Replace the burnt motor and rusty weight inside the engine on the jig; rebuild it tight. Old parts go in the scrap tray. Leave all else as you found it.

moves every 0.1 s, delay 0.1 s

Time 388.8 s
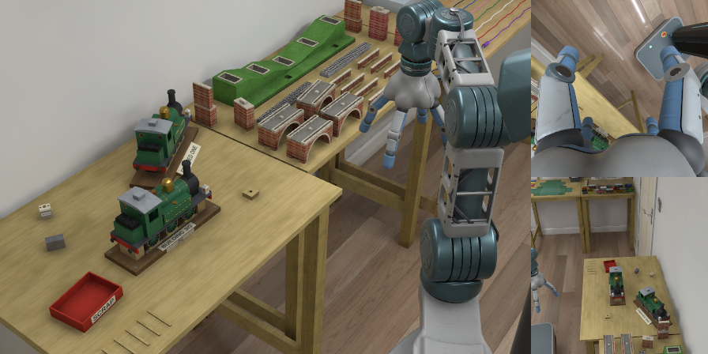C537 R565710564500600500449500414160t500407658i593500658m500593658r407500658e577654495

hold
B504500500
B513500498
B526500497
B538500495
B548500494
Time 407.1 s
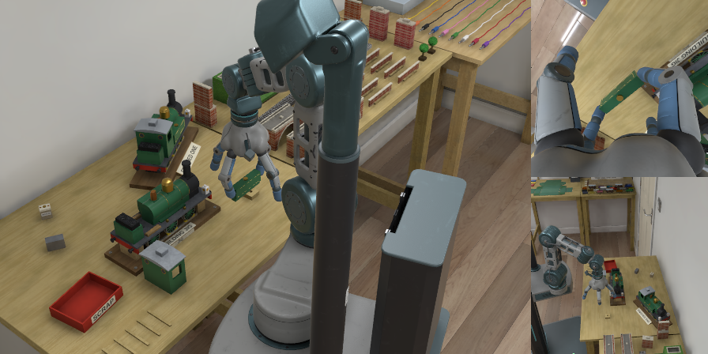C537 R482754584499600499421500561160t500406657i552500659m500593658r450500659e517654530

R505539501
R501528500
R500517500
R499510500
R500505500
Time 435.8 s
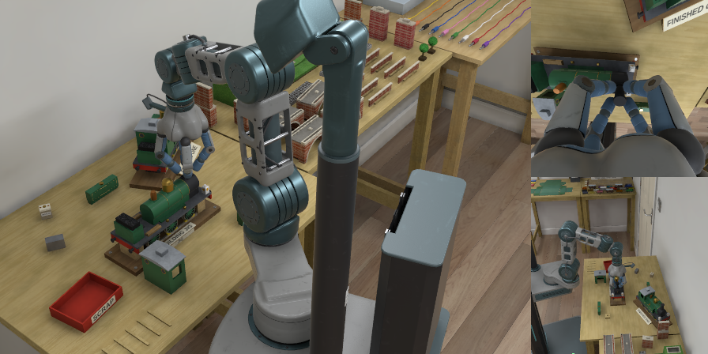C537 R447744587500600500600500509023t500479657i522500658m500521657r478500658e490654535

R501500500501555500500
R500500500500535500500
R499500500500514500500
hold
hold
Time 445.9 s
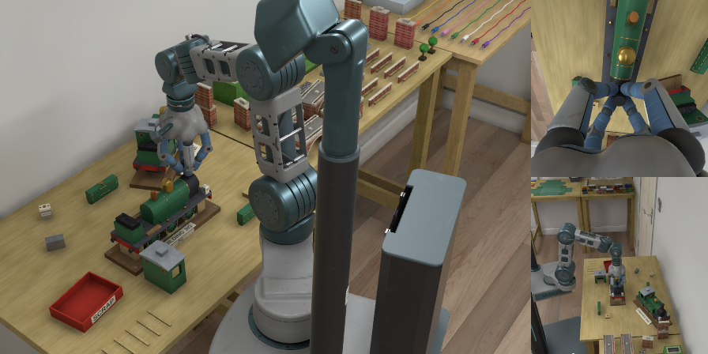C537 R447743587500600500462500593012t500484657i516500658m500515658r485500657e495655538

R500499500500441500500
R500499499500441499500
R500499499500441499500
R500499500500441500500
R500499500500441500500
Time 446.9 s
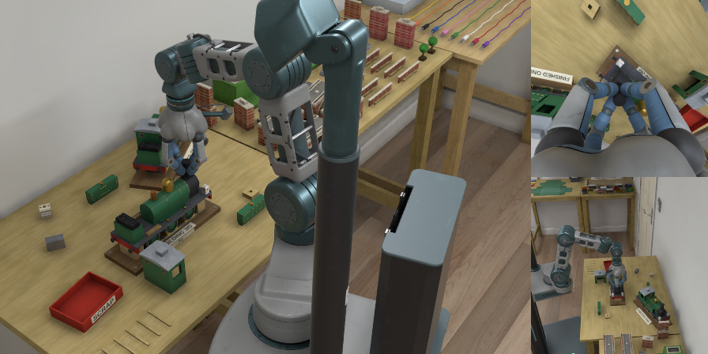C537 R447743587500600500440500420012t500484657i516500658m500515658r485500658e498656541

R500499500500441500500
R500499500500441500500e504503503
R500499500500445500500
R500499500500465500500
R500499500500486500500
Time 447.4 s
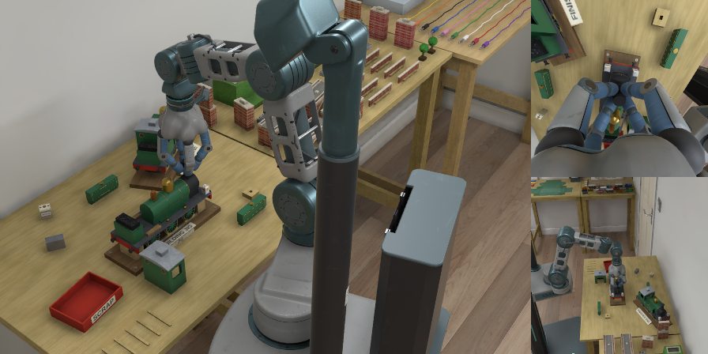C537 R447743587500600500538500408012t500484657i516500658m500515658r485500658e499657542

hold
hold
hold
hold
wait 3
R500498500500503500500t500504498i492500496m500492496r508500496
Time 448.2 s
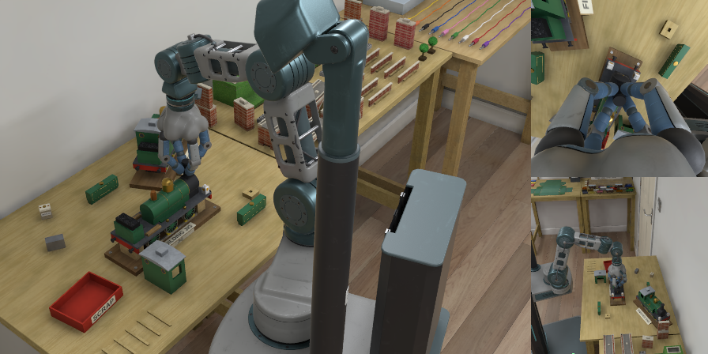C537 R447743587500600500549500413012t500484657i516500658m500515658r485500658e499657542

R500498500500508500500t500499500i499500500m500499500r501500500
R500499500500518500500t500498500i502500500m500502500r498500500
R500499500501529500500t500496500i504500500m500504500r496500500
R500499500500543500500t500496499i504500499m500504499r496500499
R500500500500553500500t500498500
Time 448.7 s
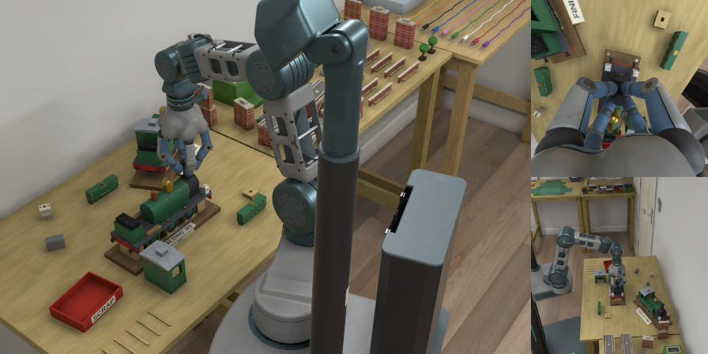C537 R447743587500600500527500404017t500481657i518500658m500518658r482500658e499656542

R500500500500557500500i502500500m500503500r497500500
R500500500500558500500t500500501m500502500
R500500500500559500500t500499500i501500500r499500500
R500500500500559500500e500500500
R500500499500559500500
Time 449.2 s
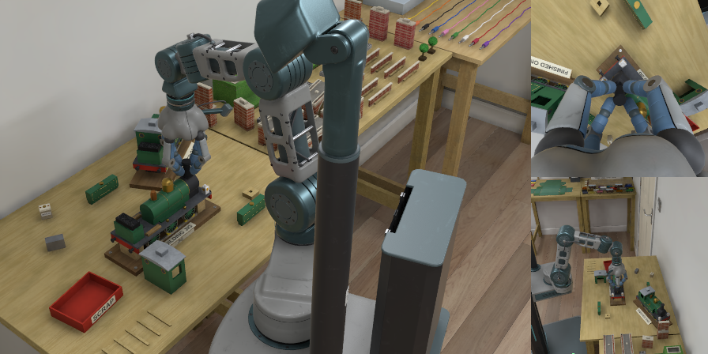C537 R448743587500600500433500426024t500479658i521500658m500522658r478500658e498656540

R501500500500559500500
R500500500500558500500
R500500500499558500500
R500500500500559501500
R500500500500559501500
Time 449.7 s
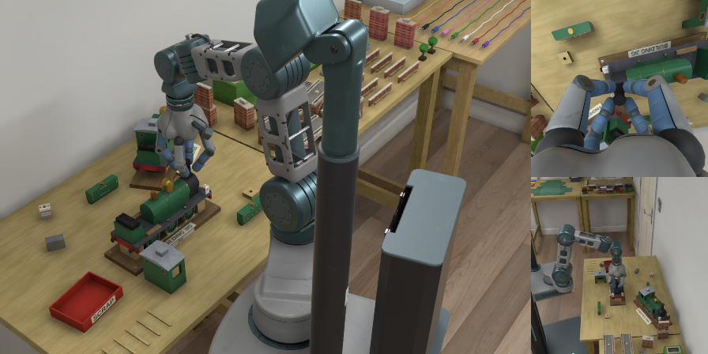C537 R448743587500600500402500521025t500478657i522500658m500522658r478500658e497655540

R500500500500559500500
R500500500499559500500e498500499
R500500500500558500500
R500500500500558500500
R500500500500559500500
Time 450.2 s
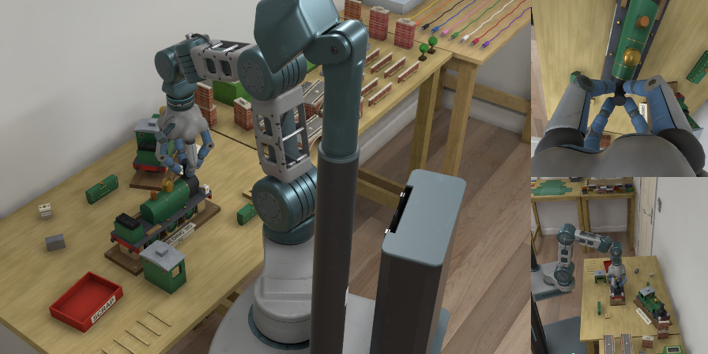C537 R448743587500600500470500595025t500478657i522500658m500522658r478500658e496655538

R500500500500559500500
R500499500500559500500
R500500499500558500500e497499497
R500500500500558500500
R501500501500559500500
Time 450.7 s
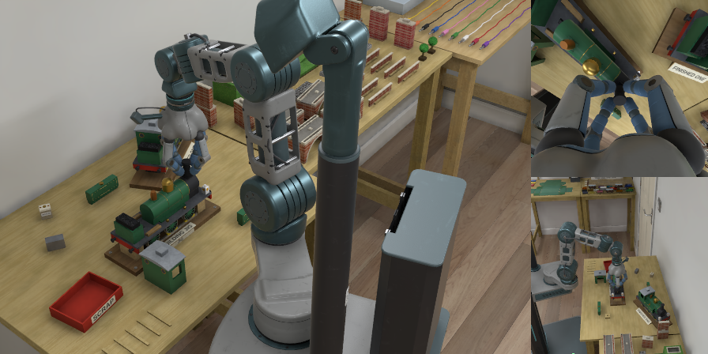C537 R447743587500600500568500573025t500478657i522500658m500522658r478500658e493654536

R500500500500559500500
R499500499500559500500
R500499500501558500500e495500494
R500499500501555500500
R500500500500535500500
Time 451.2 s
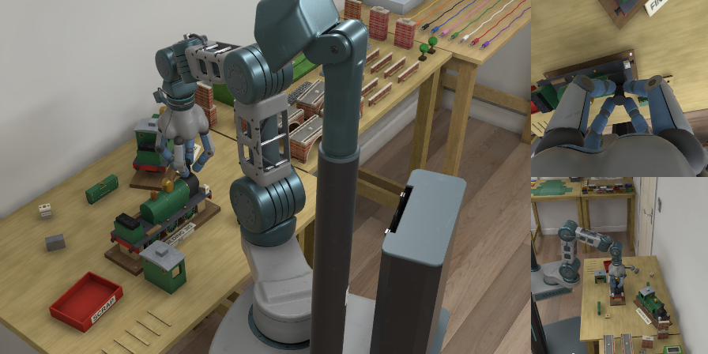C537 R448743587500600500597500477025t500478657i522500658m500522658r478500658e490654533

R500501500500514500500
R500500500
hold
hold
hold
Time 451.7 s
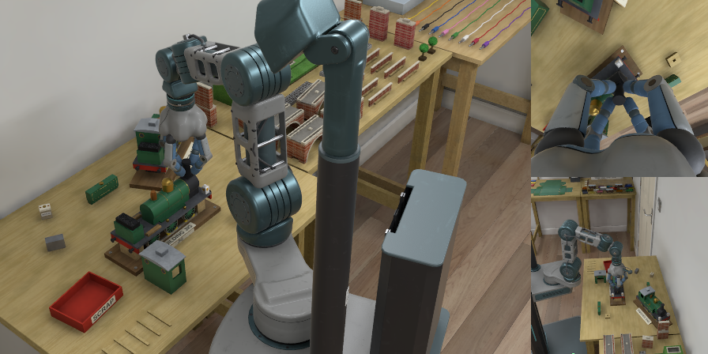C537 R448743587500600500585500448025t500478657i522500658m500522658r478500658e489654532

hold
R500501500
hold
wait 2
R500500500500499500500t500504500i495500500m500495500r505500500
R500500500500498500500
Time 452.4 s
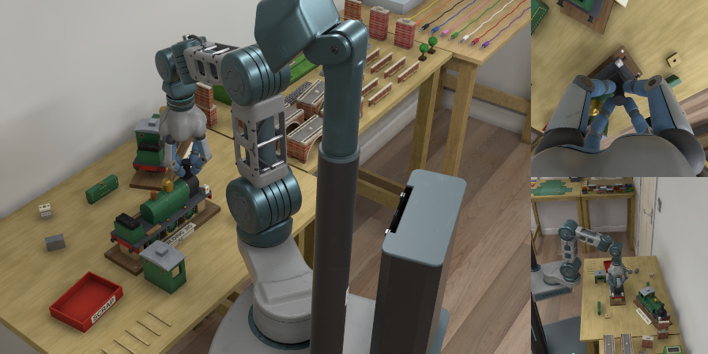C537 R448743587500600500586500448024t500478657i522500658m500522658r478500658e488654532

R500500500500496500500t500504500i495500500m500495500r505500500
R500500500500492500500t500504500i495500500m500494500r505500500
R500500500500484500500t500504500i499500500m500494500r505500500
R500500500500474500500t500501499i496500498m500497498r503500498
R500500500500460500500t500505497i490500495m500491495r509500495
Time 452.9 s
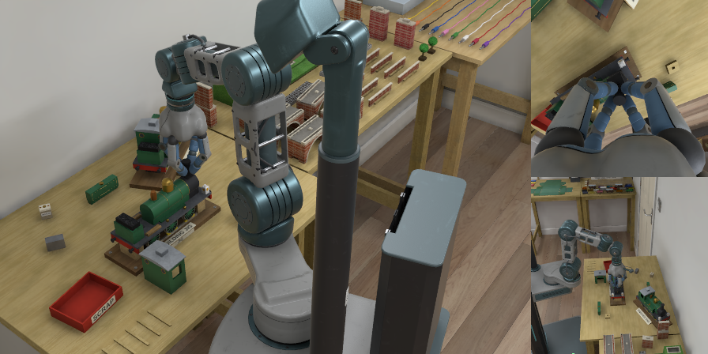C537 R448743587500600500593500464014t500483658i517500658m500516659r484500659e489654533

R500500501500448500500t500508495i485500492m500486492r514500492
R500500500500443500500t500509495i484500491m500485491r515500491e509500508
R500499500500441500500i485500492r515500492
R500499500500441500500
R500499500500441500500
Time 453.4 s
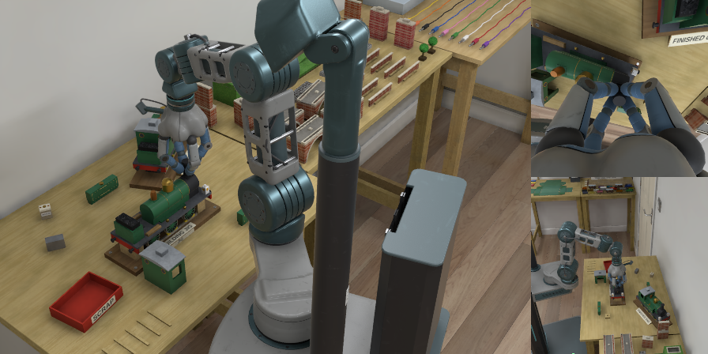C537 R448743587500600500583500555012t500484656i516500657m500515657r485500657e492654536

R500499500500441500500
R500499500500441500500
R500499500500441500500
R500499500500441500500
R500499500500441500500e506502506
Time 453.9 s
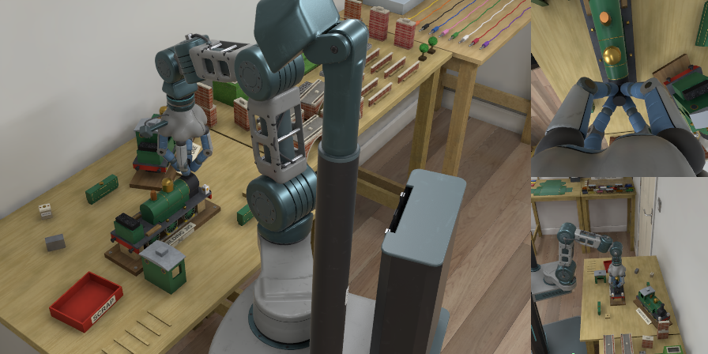C537 R448743587500600500493500600012t500484656i516500657m500515657r485500657e495654537

R500499500500442500500
R500499499500442500500
R500499499500441499500
R500499500500441499500
R500499500500441500500
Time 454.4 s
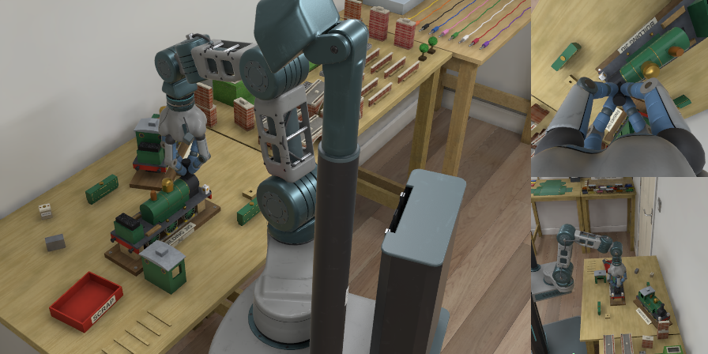C537 R447743587500600500410500543012t500484656i516500657m500515657r485500657e497655540

R500499500500441500500
R501499500500441500500
R500500500500441500500
R500500500500441500500
R500500500501441500500
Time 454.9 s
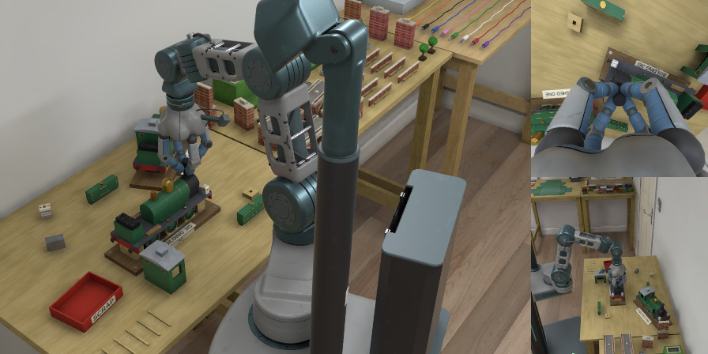C537 R447743587500600500418500443012t500484656i516500657m500515657r485500657e498656541

R500500500501441500500
R500500500500441500500
R500499500500441500500e504503503
R500498500500442500500
R501497500500445500500
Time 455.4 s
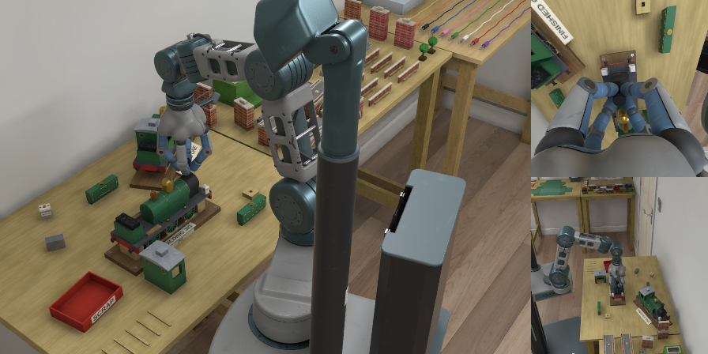C537 R447743587500600500509500400012t500484656i516500657m500515657r485500657e499656541

R500498500500464500500
hold
hold
hold
R500494500500503500500
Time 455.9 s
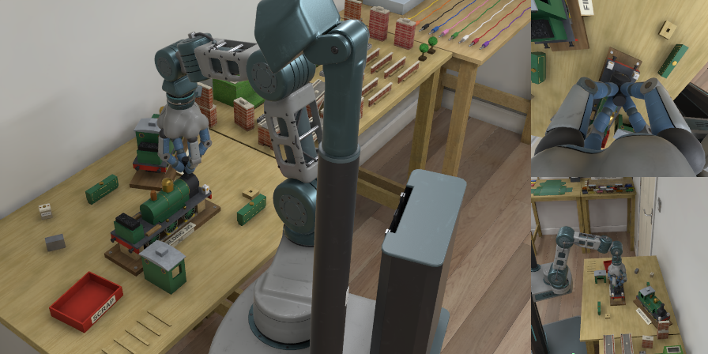C537 R448742587500600500549500413012t500484656i516500657m500515657r485500657e500657542

R500490500500507500500
R501490503500522500500
R502495506500537500500
R504500508500545500500
R505504509500547500500
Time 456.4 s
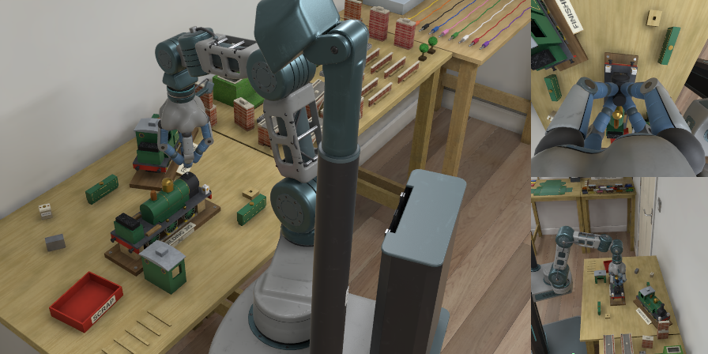C537 R448739589500600500513500401012t500484656i516500657m500515657r485500657e500656541

R505506511500547500500
R505508513500547500500
R506510514500546500500e498503509
R507511514500546500500
R508513515500547500500
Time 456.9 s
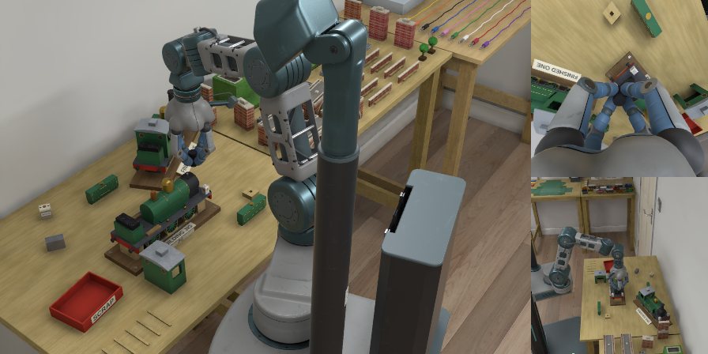C537 R451743595500600500435500424012t500484656i516500657m500515657r485500657e498657544

R507514516500547500500
R507515517500547500500
R508516517500547500500
R508517517500547500500
R507517517501546500500
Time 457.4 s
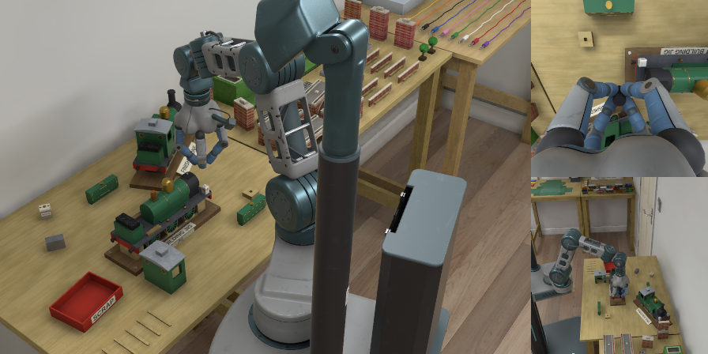C537 R455750604500600500400500498012t500484656i516500657m500515657r485500657e496658549

R508517516501546500500
R508517516500547500500e497507513
R507517515500547500500t500508497i484499492m500486493r515499492
R507517515500545500500
R507520515501540500500
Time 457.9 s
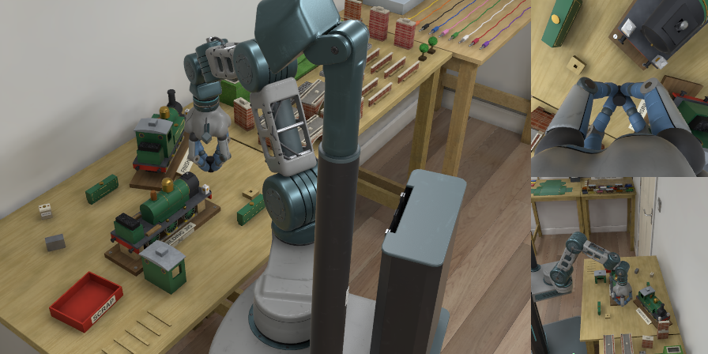C537 R459759612500600500432500573012t500484657i516500657m500515657r485500657e493662556

R507523515501534500500
R506523512500521500500
R503520507500508501500
R501514503
R501509500501500500500
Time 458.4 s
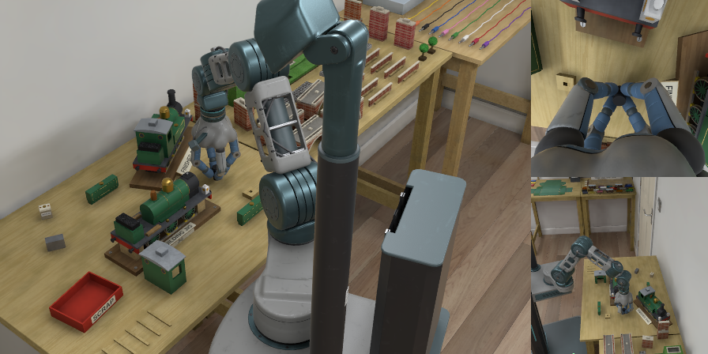C537 R462770618500600500466500594012t500484657i516500657m500515657r485500657e490666564

hold
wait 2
R500500500
hold
Rt500504498i492499496m500493497r508499496
R500500500t500499500i499500500m500499500r499500500
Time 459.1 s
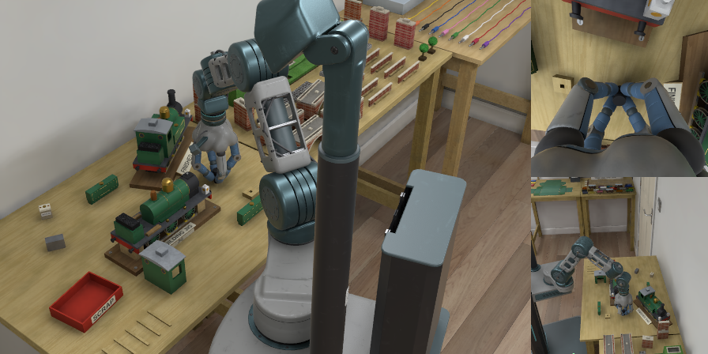C537 R462772618500600500466500594012t500484657i516500657m500515657r485500657e489666565

Rt500498500i502500500m500502500r498500500
Rt500496500i504500500m500504500r496500500
R500496500t500490500i511500500m500511500r489500500
R500489500t500483500i519500499m500519499r482500500
R499479499500504500500i515500500m500515500r485500500
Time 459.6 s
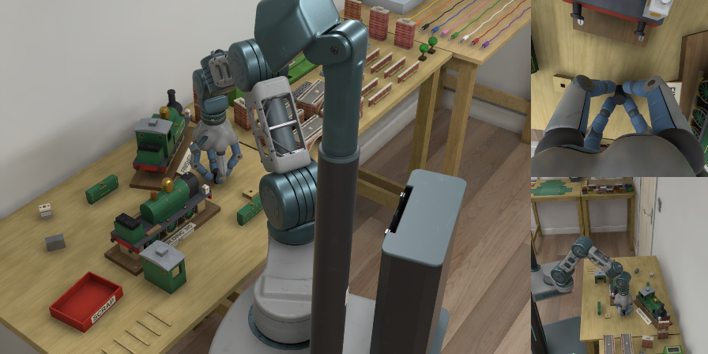C537 R462771618500600500466500594028t500476657i524500658m500523658r477500657e489666564

R498469496500512500500
R495465492500523500500i503500500
R492467486500535500500
R488471479499543500500e501488478
R485472473499546500500e501488475
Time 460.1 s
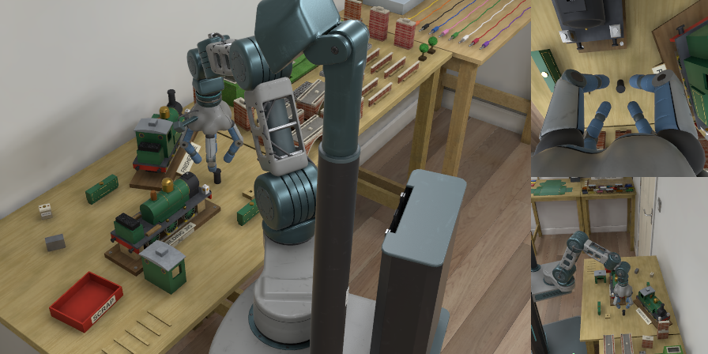C537 R459756614500600501505499600051t500464657i536500658m500535658r464500657e490661557

R483472469500546500500e499489472
R480473465500546500500e498490470
R479474463499547500500
R479476462499547500500
R479479463499546500500
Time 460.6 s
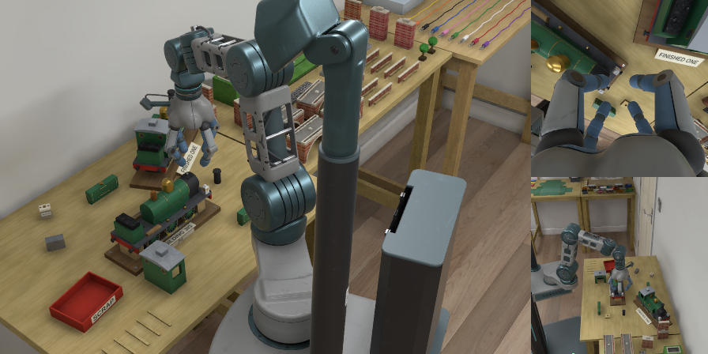C537 R450741596500600501577500564052t500464657i536500658m500535658r464500657e490655542

R480482464499546500500
R481486466500544500500
R482490468500540500500
R485495473499529500500e499500486
R490501481499516500500
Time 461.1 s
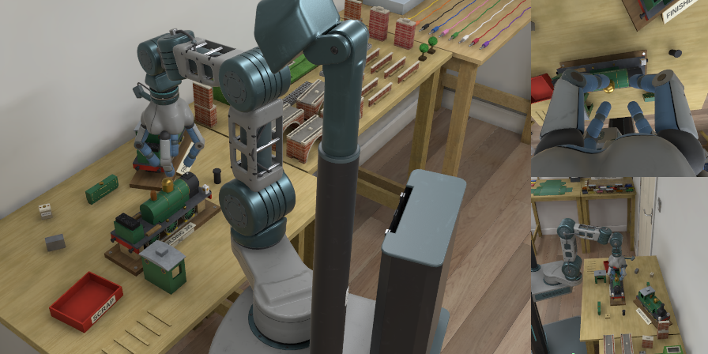C537 R440734578500600501600500493052t500464657i536500658m500535658r464500657e488654527

R495504490499506500500
R497503496
R499501499
R500500500500500500500
hold
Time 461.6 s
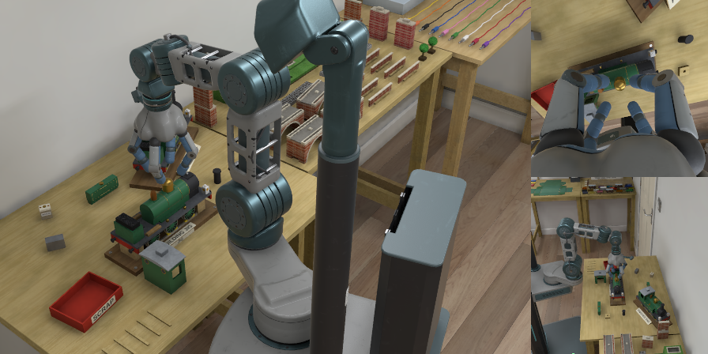C537 R438735575500600500599500484052t500464657i536500658m500535658r464500657e488654526

R500500500
hold
Rt500504500i495500500m500495500r505500500
R500505500
R500511500500499500500t500504500i495500500m500495500r505500500
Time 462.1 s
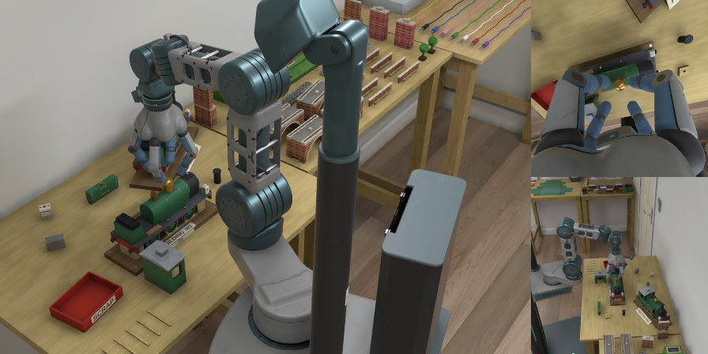C537 R437735575500600500599500484047t500466657i534500658m500533658r467500657e488654526

R500517500t500504500i495500500m500496500r504500500
R500519500t500501500i498500499m500498499r502500499
R500517500t500504499i493500498m500493498r507500498
R500513500t500501500i497500499m500497499r503500499
R500507500t500505499i493500498m500493498r507500498
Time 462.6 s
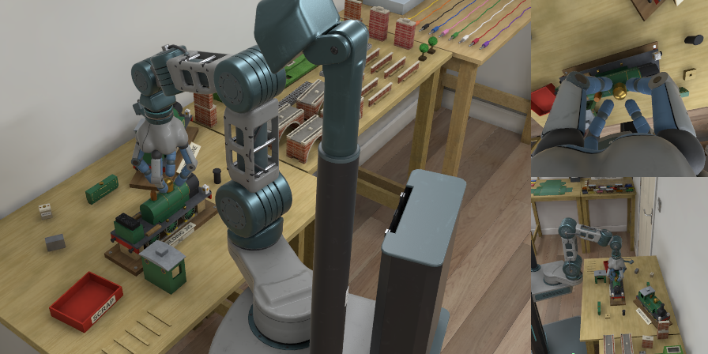C537 R438743575500600500599500485036t500471657i527500656m500526656r473500656e486654527

Rt500498501i502500501m500502501r498500501
Rt500502499i497500499m500497499r503500499
Rt500499501i504500502m500504502r496500502
hold
Rt500503501i498500501m500498501r502500501
Rt500505500
Rt500505500i495500500m500495500r505500500
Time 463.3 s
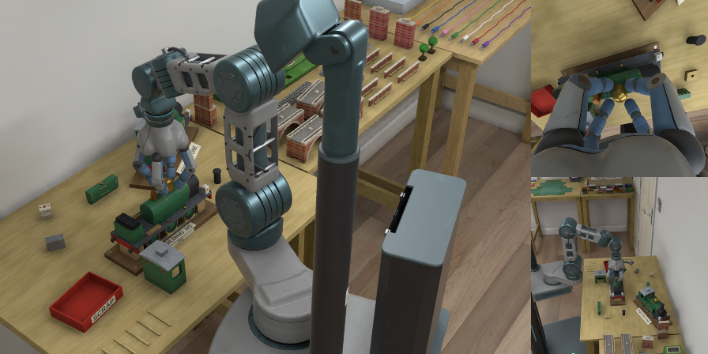C537 R438745575500600500599500485032t500474658i525500657m500525657r474500657e486654527

Rt500505500i495500500m500495500r505500500
Rt500505500i495500500m500495500r504500500
Rt500505500i499500500m500499500r505500500
Rt500503498i495500497m500494497r505500497
Rt500509495i485500493m500485492r514500493
Rt500513492i478500488m500478488r520500488
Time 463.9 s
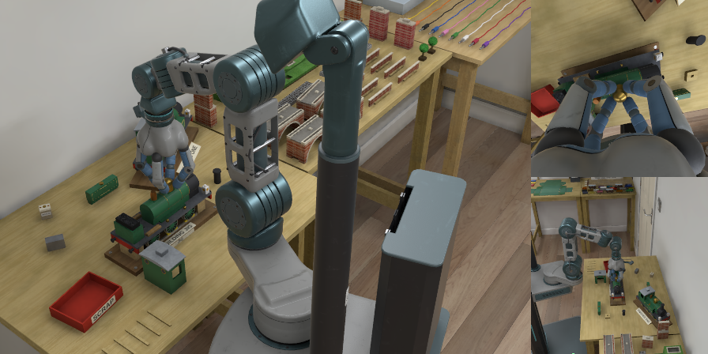C537 R437744575500600500599500485022t500480658i521500658m500521658r479500658e486654527

Rt500510495i483500492m500483492r516500492
R500499500500499500500
R500499500500496500500m500483492
R500499500500489500500
R500499500500479500500
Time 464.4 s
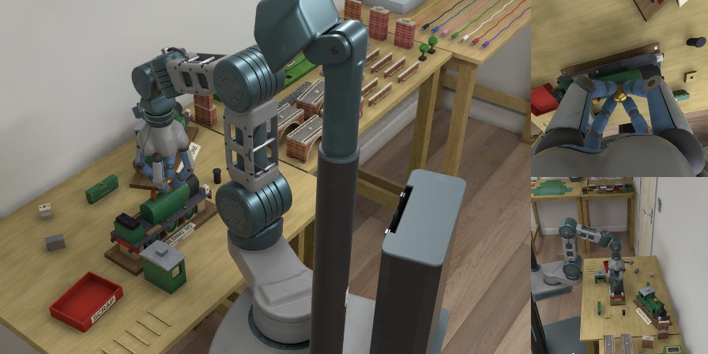C537 R438745575500600500599500489020t500481657i520500657m500520657r480500657e486654528

R500499500500466500500t500511495i481500490m500480490r518500491
R500499500500452500500t500509495i484500491m500483491r515500492
R500499500500443501500t500511495i481500490m500481490r518500491e509500509
R500499500500439501500t500513494i479500489m500478488r520500489
R500499500500439500500t500514493i477500487m500476486r522500487
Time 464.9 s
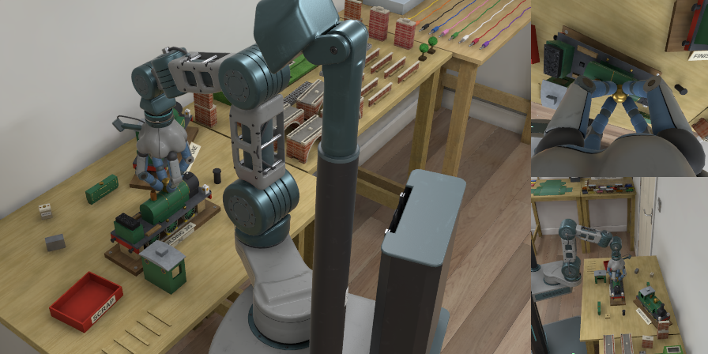C537 R438745575500600500579500561020t500481657i520500657m500520657r480500657e488654530

R500499500500439500500m500476487
R500499500500439500500
R500499501500439500500
R500499500500439500500
R500499500500439500500
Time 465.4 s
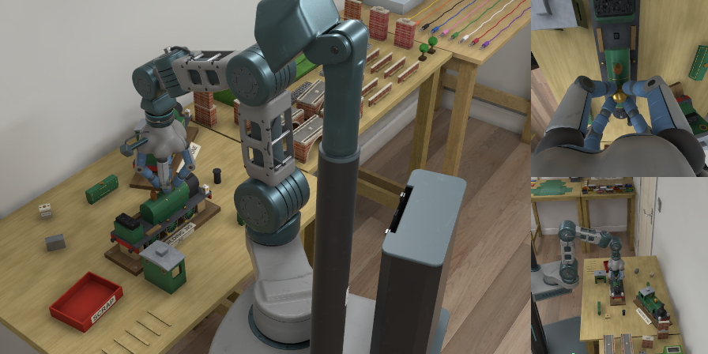C537 R438745575500600500482500598020t500481657i520500657m500520657r481500657e491654533

R499499500500439500500
R499499500500439499500
R500499500500438499500e504502507
R500499500500438500500
R500499500500439500500
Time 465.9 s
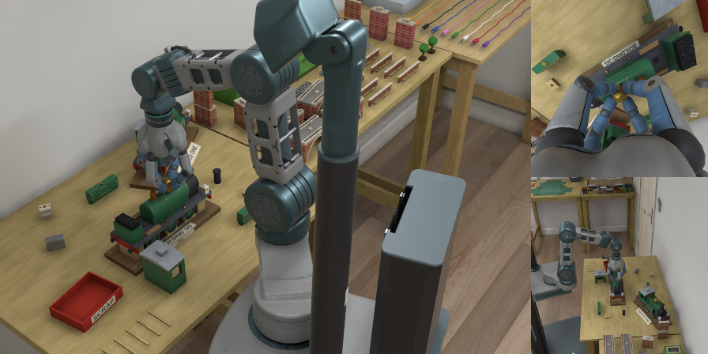C537 R438745575500600500404500529020t500481657i520500657m500520657r481500657e493654535

R500499500500439500500
R500499500500439500500
R500499500500439500500
R500499500501439500500
R500499500501439500500
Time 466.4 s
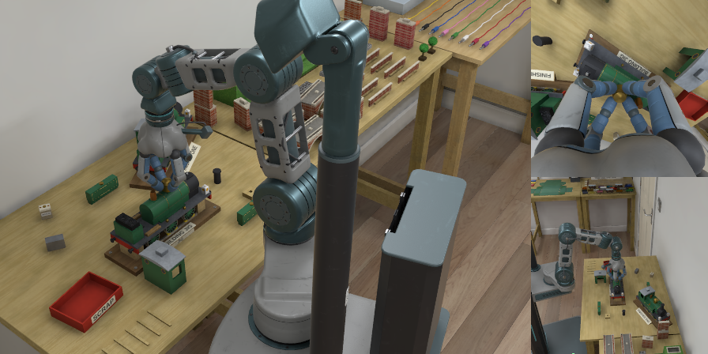C537 R438745575500600500430500428020t500481657i520500657m500520657r481500656e494655537

R500499500500439500500
R500499500500439500500
R500499500500439500500
R500499500501439500500
R500499500501452500500
